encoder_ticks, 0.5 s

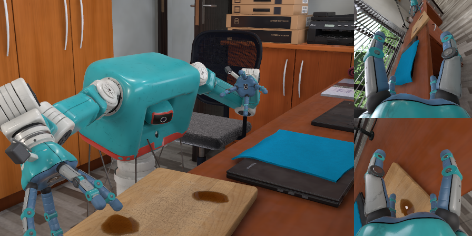R joints 56 81 15 40 -112 81 -32, 545 -778 96, 70 -7 -71, -70 8 -71, 126, tips 0 -73 123, 72 0 123, 0 72 123, -72 0 123. L joints 37 56 -5 144 -94 41 -99, 392 104 114, 32 -94 -9, -94 -30 -14, 126, tips 0 73 123, 73 0 123, 0 -73 123, -73 0 123. Torso joints 156. Camera 952 -1126 399, -54 80 -27, 83 56 0
2685,2975,2219,2501,772,2973,1679,126,0,-73,123,72,0,123,0,72,123,-72,0,123,2467,2689,1988,3686,977,2511,923,126,0,73,123,73,0,123,0,-73,123,-73,0,123,156

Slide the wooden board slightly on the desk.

2632,2966,2244,2536,785,2961,1694,126,0,-73,123,72,0,123,0,72,123,-72,0,123,2468,2688,1988,3686,976,2512,924,126,0,73,123,73,0,123,0,-73,123,-73,0,123,156
